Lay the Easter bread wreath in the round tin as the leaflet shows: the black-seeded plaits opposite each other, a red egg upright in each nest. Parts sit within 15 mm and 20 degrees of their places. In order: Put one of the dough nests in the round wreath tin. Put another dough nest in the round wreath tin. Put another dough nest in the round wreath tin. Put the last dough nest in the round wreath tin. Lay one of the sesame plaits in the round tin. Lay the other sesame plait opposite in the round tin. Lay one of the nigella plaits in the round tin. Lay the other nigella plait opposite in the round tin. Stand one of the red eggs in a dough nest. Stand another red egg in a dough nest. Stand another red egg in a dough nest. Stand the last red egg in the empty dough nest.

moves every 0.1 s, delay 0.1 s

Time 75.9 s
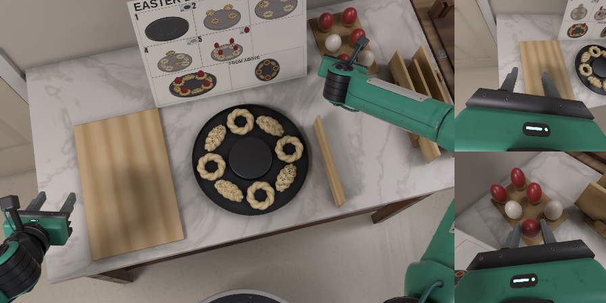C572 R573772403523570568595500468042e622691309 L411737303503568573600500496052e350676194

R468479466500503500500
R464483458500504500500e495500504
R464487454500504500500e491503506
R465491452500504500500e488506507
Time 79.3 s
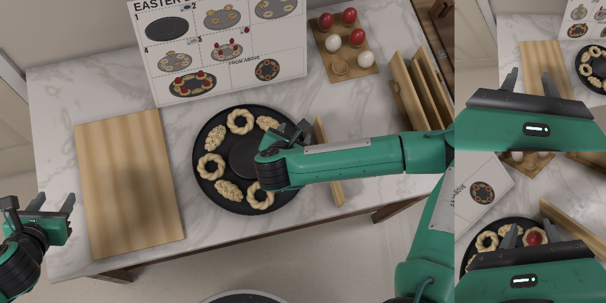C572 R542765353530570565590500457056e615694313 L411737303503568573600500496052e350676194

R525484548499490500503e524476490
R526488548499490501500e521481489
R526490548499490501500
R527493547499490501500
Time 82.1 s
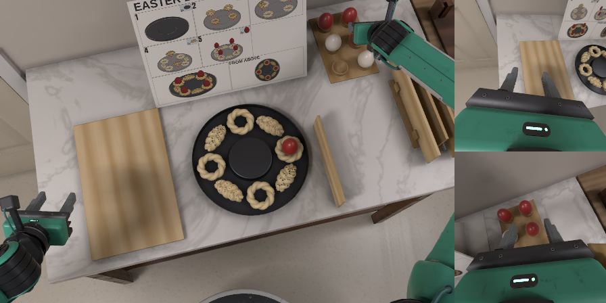C572 R587765423495574567600501507059e624683309 L411737303503568573600500496052e350676194

R499519501500500499500
R499523503
R499524502
R500518502
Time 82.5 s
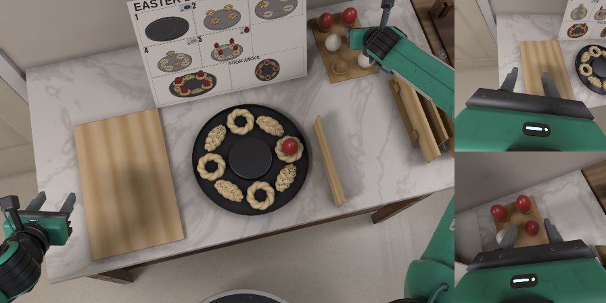C572 R586775425495575567600500507059e619687312 L411737303503568573600500496052e350676194

R500512500
R500506499
R499502499
hold
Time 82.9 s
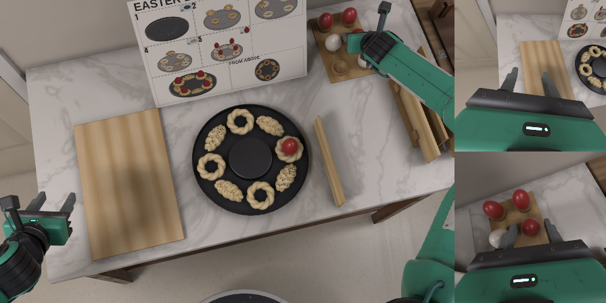C572 R586779425495574567600500507059e617690313 L411737303503568573600500496052e350676194

hold
R500498498500500500480
hold
hold
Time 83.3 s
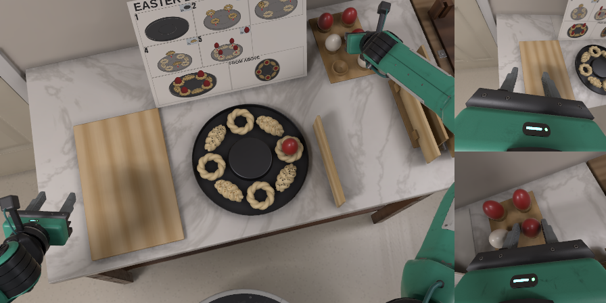C572 R586779425495575567600500507041e617690313 L411737303503568573600500496052e350676194

hold
R499497499
R499492499
R499485497
R498482490501498500500
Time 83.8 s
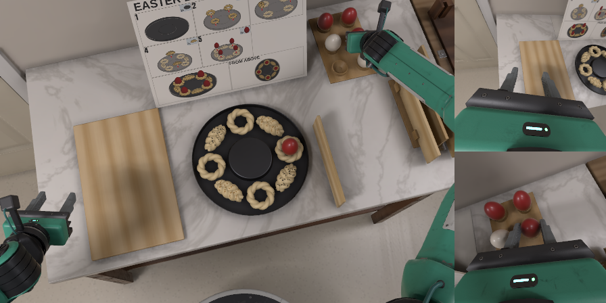C572 R586777425495575567600500507041e617689313 L411737303503568573600500496052e350676194

R494481482500496500500
R483482471500493500500
R471484463500490500500e519487487
R462487458500488500500e517489487
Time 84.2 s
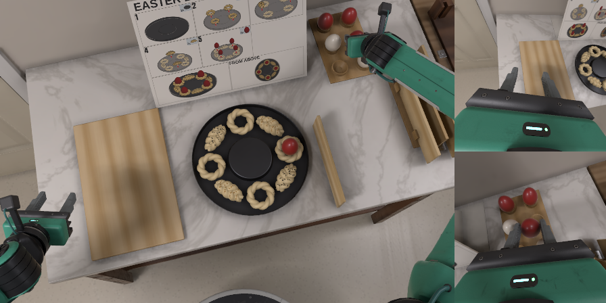C572 R581770416491574566599500515041e625685308 L411737303503568573600500496052e350676194

R457489458500488500500e513493489
R455493458500487500500e508497493
R454494458500487500500e505497496
R455495459500487500500
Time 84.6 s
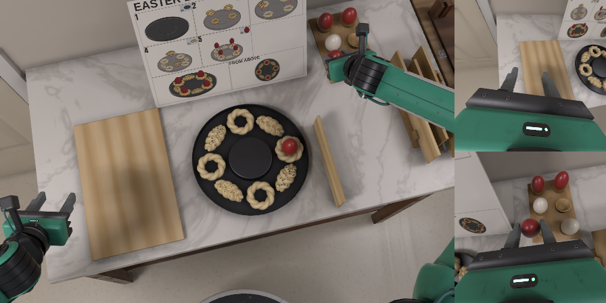C572 R562766397478574563594499534041e632681303 L411737303503568573600500496052e350676194

R454495459499487500500
R454496460499487500500
R453497460500487500500
R453499460500487500500e492504507
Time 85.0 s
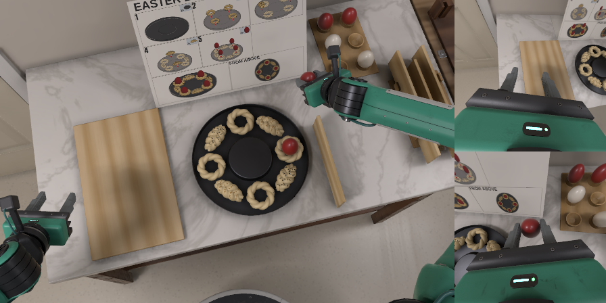C572 R543765380467574558586499551041e632682303 L411737303503568573600500496052e350676194

R453498460500487501500e490503509
R453499461500487501500
R453500460500487500500
R453501460500487500500
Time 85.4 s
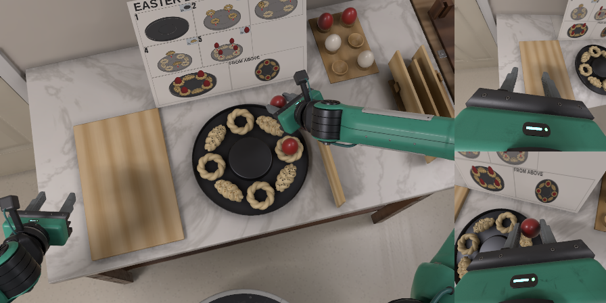C572 R523764364456574551575499566041e627685306 L411737303503568573600500496052e350676194

R454502460500487500500e480511514
R454503461500487500500e477511516
R453504461500487500500e474512517
R455506462500488500500e473516515
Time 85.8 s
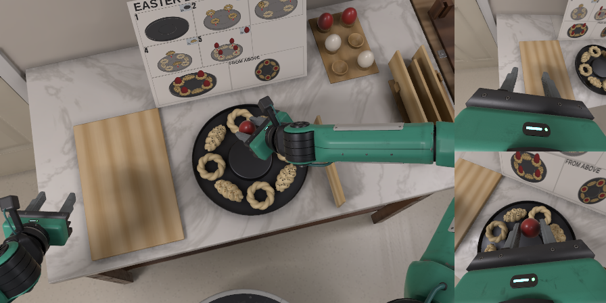C572 R504766347448574542562499579041e618690312 L411737303503568573600500496052e350676194

R457508463499488500500e471517514
R464510468499490500500e473515512
R472512475500492500500e477514509
R482511483500495501500e483510506
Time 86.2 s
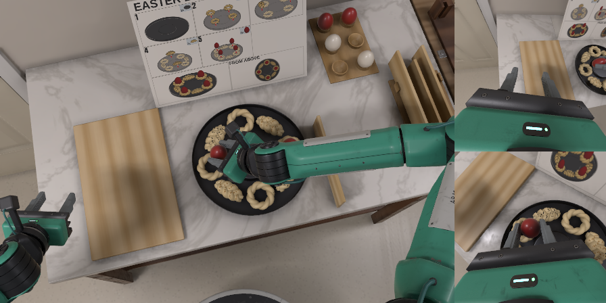C572 R488770334442575533549500587041e607696317 L411737303503568573600500496052e350676194

R491508490500497501500e490507503
R497503496e495504501
hold
R500499499
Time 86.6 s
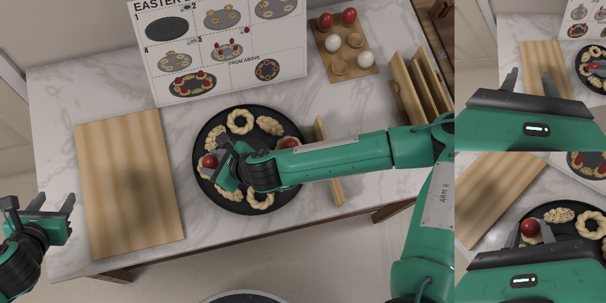C572 R486773331441574531547500588041e605698317 L411737303503568573600500496052e350676194

hold
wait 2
R502499500
hold
hold
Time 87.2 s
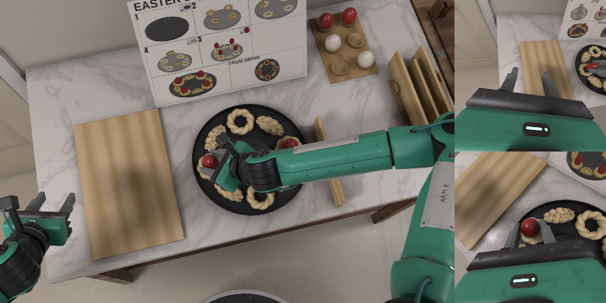C572 R486773332441574531547500588041e605698317 L411737303503568573600500496052e350676194

hold
R501506501
R501512502
R501512501
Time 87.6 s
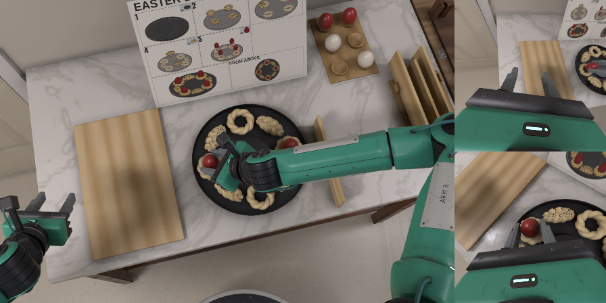C572 R486775332441574531547500588041e605699317 L411737303503568573600500496052e350676194

R500508500500500500515
R501504500
hold
R501500499
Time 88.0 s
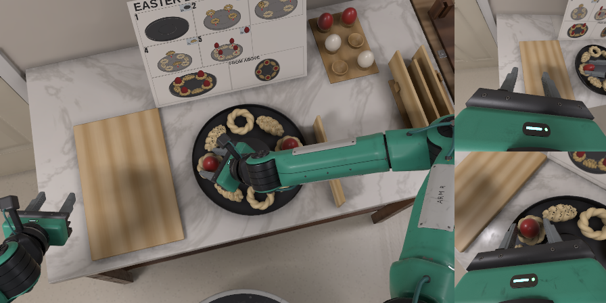C572 R486778333441574531547500588056e605701317 L411737303503568573600500496052e350676194

R500499498
R501495498
R505490497
R515487494
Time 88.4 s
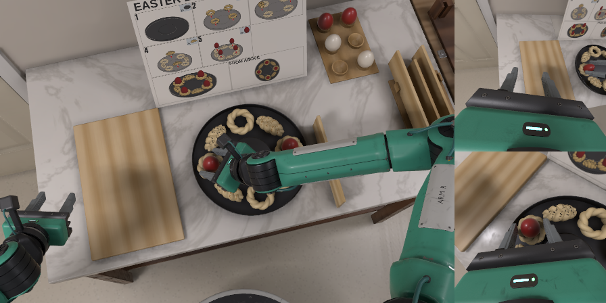C572 R487776332441574531547500588056e606700316 L411737303503568573600500496052e350676194

R526486491500501500500e522486492
R539483496500503499500e532480487
R547480504500505499503e538475482
R550480513500506500500e539472479
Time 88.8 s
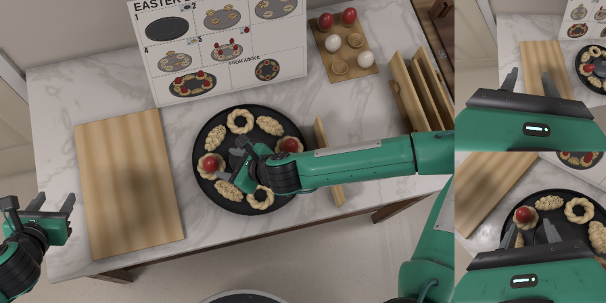C572 R502769331443575534551500586059e619692311 L411737303503568573600500496052e350676194

R551481521499507500500
R549483527499508499500
R547484531499508499500
R544486534500508499500
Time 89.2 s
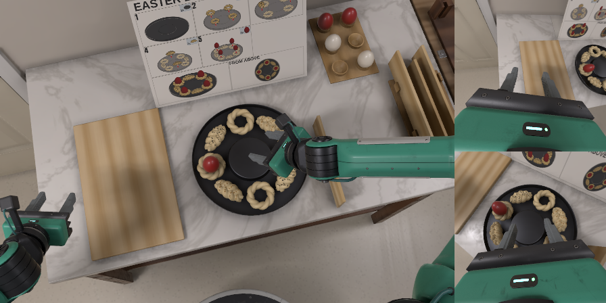C572 R520763340447576538559500581059e631683303 L411737303503568573600500496052e350676194

R543486537500508499500
R541487540500508499500
R538489541499509499500e508487493
R537490543499509499500e503489498
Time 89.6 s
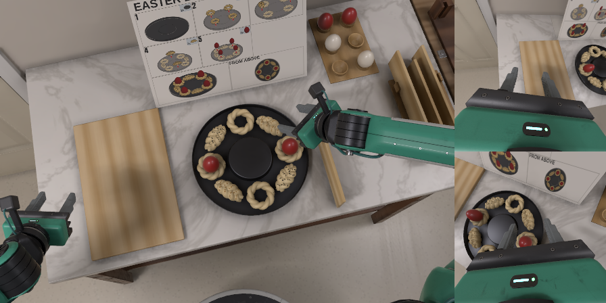C572 R537758357452576544567500574059e638677296 L411737303503568573600500496052e350676194

R535491545499509499500
R533493546500508499500
R532494548500509499500
R529496549500509499500
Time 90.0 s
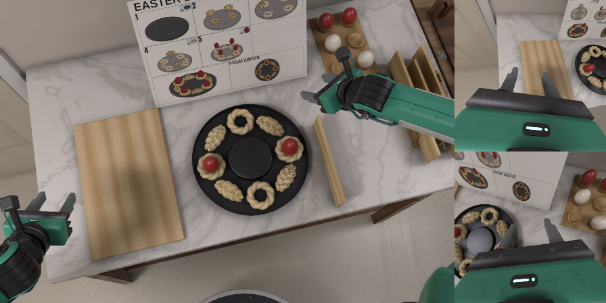C572 R552755377459578548576500565059e639673295 L411737303503568573600500496052e350676194

R527498551499509499500
R523500551499508499500
R520502553500508499500
R517504554500508499500
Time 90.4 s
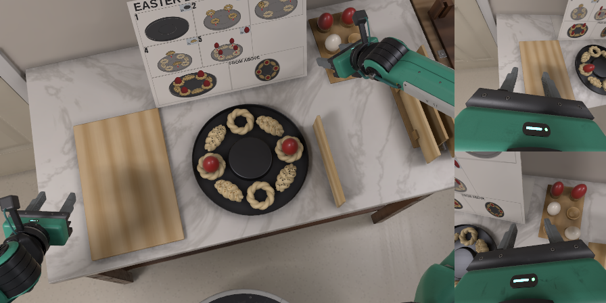C572 R562756399466579551583500555059e634675301 L411737303503568573600500496052e350676194

R513506553500508499500e466508530
R508509552500508499500
R504511551500507499500
R499513542500505500500
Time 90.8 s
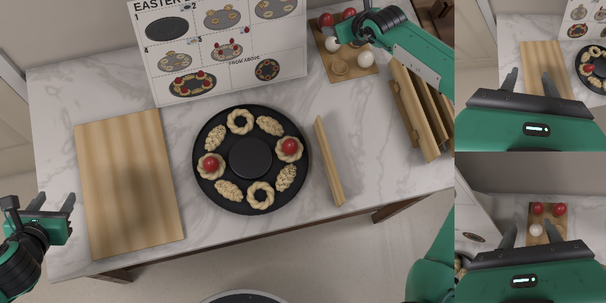C572 R567759422472580554589500545059e621678312 L411737303503568573600500496052e350676194

R497511532500504500500
R497508522500503499500
R497505514501502499500 L500499498
R498502506
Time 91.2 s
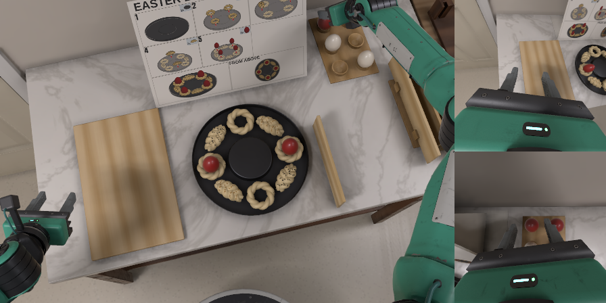C572 R566764435475580554591501541059e606685321 L411737303503568573600500496052e350676194

hold
hold
hold
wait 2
R498498498
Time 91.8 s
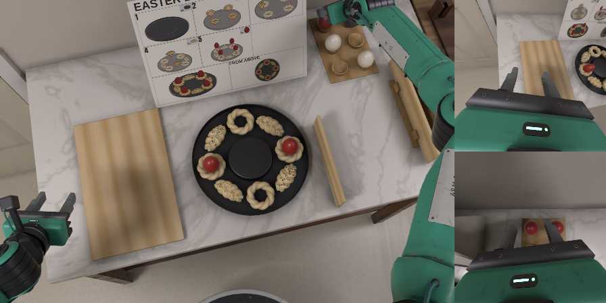C572 R566765437476580555591500540059e603687322 L411737303503568573600500496052e350676194

hold
hold
hold
R500504498500501500500
R499510498
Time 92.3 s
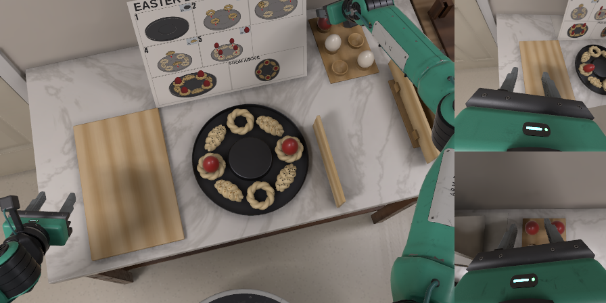C572 R565764436476580555591500541059e603687322 L411737303503568573600500496052e350676194

R497519499
R497524501
R498525501
R498520501
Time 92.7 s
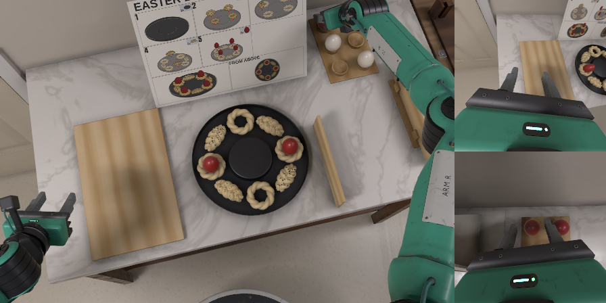C572 R565773437476580555592500540059e597693323 L411737303503568573600500496052e350676194

R499512500
R500506499
R500502498
hold
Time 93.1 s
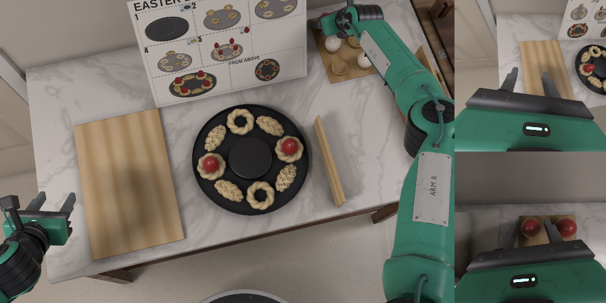C572 R564779438476580555592500540059e594697323 L411737303503568573600500496052e350676194

R500498498
R500498498500500499479
hold
R499498499500500500500
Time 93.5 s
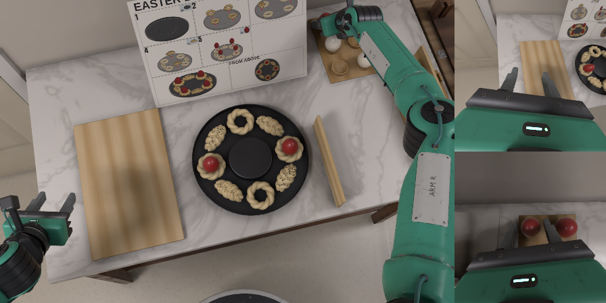C572 R565779437477580555592499540041e594697323 L411737303503568573600500496052e350676194

hold
R499496498
R500491498
R501483498
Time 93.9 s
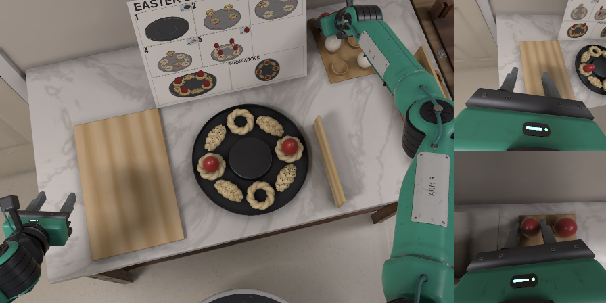C572 R564779437476580555592500540041e594696323 L411737303503568573600500496052e350676194

R504476496
R506470491
R508468480500498500500
R506469467500495500500
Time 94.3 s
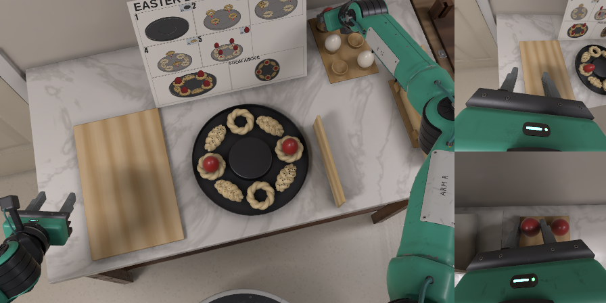C572 R566769435477580555592499540041e605687321 L411737303503568573600500496052e350676194

R501474455499493500500
R494479448499492501500
R487484444499491501500
R483488444500490500500
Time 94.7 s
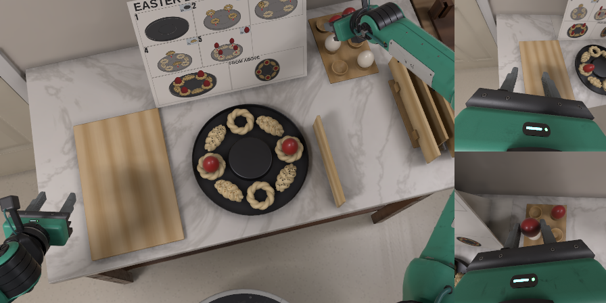C572 R566759417471580553587500548041e624678310 L411737303503568573600500496052e350676194

R480492445500490500500e524488480
R478494444499490500500
R477496445499490500500
R477498445500490500500
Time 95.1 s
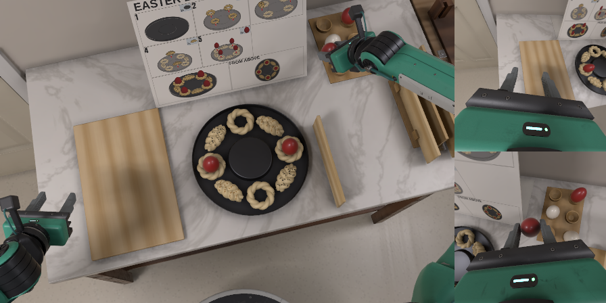C572 R558756394464580548580499560041e634674301 L411737303503568573600500496052e350676194

R476500445500490500500
R476500446499490500500
R475502445499490500500
R474503446500491500500
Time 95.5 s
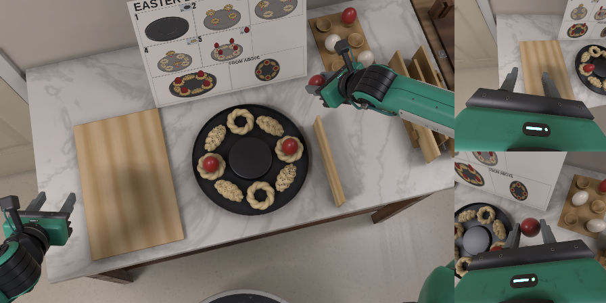C572 R549756371458580543571499571041e640673295 L411737303503568573600500496052e350676194

R473505446500491500500
R474505448500490500500
R474507448499490501500
R473508448499491501500e495503506
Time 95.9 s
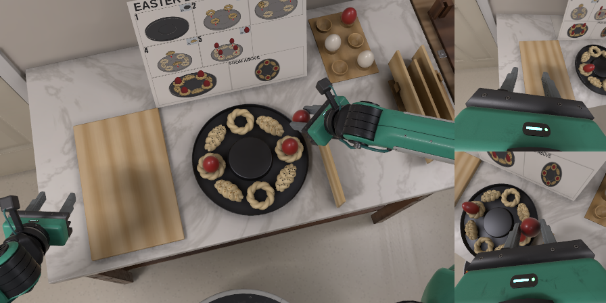C572 R538758349453580537561499580041e641674293 L411737303503568573600500496052e350676194

R472510448500491500500
R472511450500491500500
R472515450500491500500
R473517455500492500500
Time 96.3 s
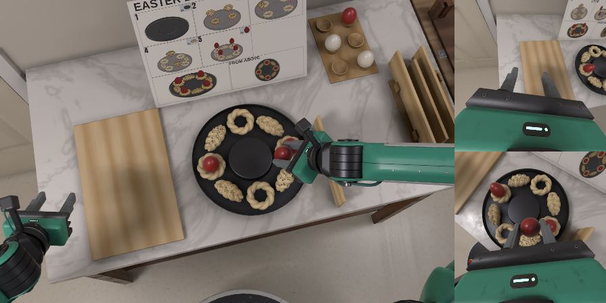C572 R527763328448580530550500587041e637678297 L411737303503568573600500496052e350676194

R477519462500493500500
R482518473500495500500
R488515484500497500500
R493511493500498500500
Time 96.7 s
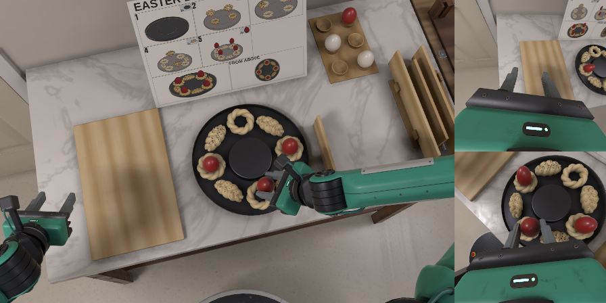C572 R518771314446580526542500591041e631686302 L411737303503568573600500496052e350676194

R497505497
hold
R501499499
hold
hold
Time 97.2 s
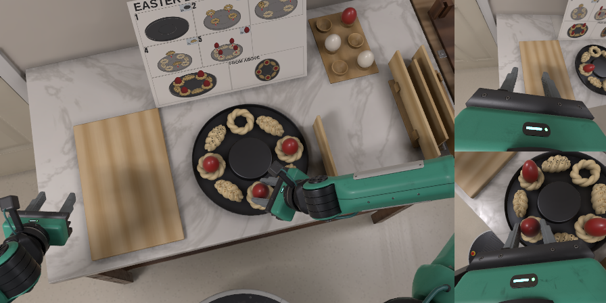C572 R517773313445580525541500591041e631688302 L411737303503568573600500496052e350676194

hold
hold
R501500500
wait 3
R500505500
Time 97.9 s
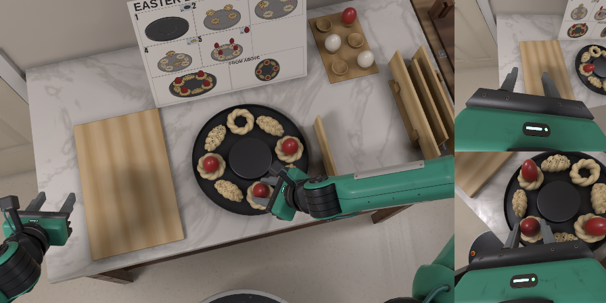C572 R517773313445580525541500591041e631688302 L411737303503568573600500496052e350676194

R500511500
R501512500e495505503
R501509499499500500515e495502504
R500504499
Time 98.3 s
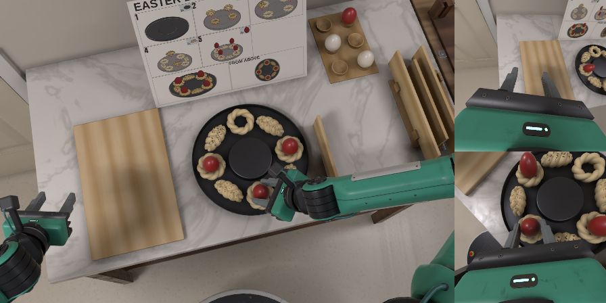C572 R517778314445580524541500591041e629689303 L411737303503568573600500496052e350676194

R500502499500500500500
hold
R501498499
R500492499
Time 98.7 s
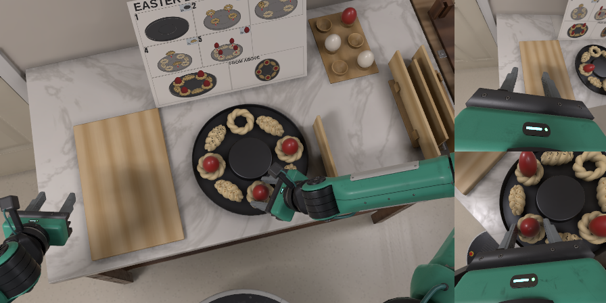C572 R517778314445580524541500591056e629689303 L411737303503568573600500496052e350676194

R501486499
R507480501500501500500
R514476506500504500500
R523476518501508501500
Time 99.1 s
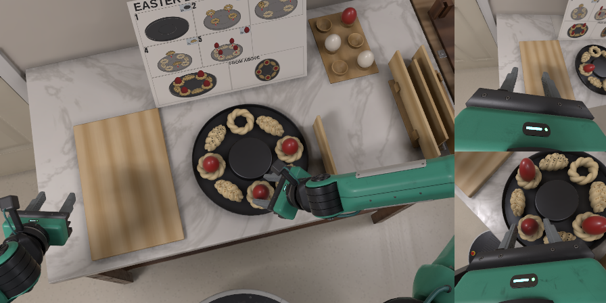C572 R520771315446580526543500590056e633685300 L411737303503568573600500496052e350676194

R529478531501511501500
R532482542500514501500
R531486546500516501503
R530490548501516501500
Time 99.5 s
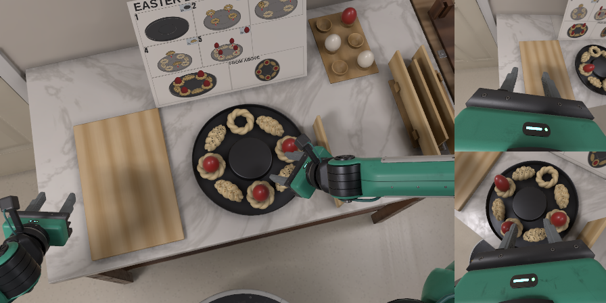C572 R532763331451579536560501580059e641678293 L411737303503568573600500496052e350676194

R529493548501516501500e503492497
R529494550501516501500
R528494550502516500500
R528496549501516500500
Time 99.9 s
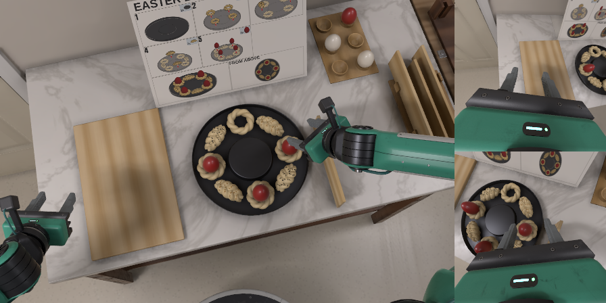C572 R544761353460578547576500564059e642675292 L411737303503568573600500496052e350676194

R526496549501516501500
R526497550502516501500
R526498551502516500500
R526499550501517500500e487503516
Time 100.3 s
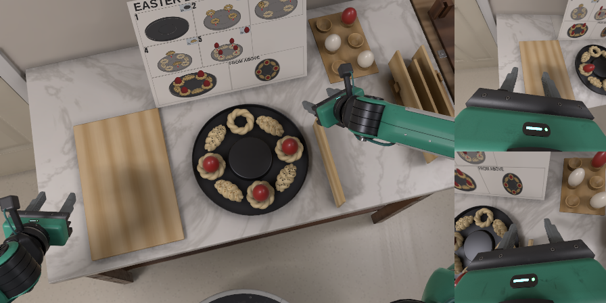C572 R554761372469577555588501548059e640676294 L411737303503568573600500496052e350676194

R525499550501517500500
R524499550502516500500
R524500550502516500500
R524500550501516500500
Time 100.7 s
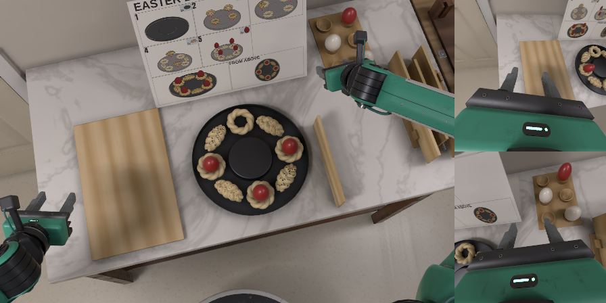C572 R565761396485576563597501523059e633678302 L411737303503568573600500496052e350676194

R523500551501516500500
R522501551502516499500e470509526
R521502550502516499500
R519501549501516500500
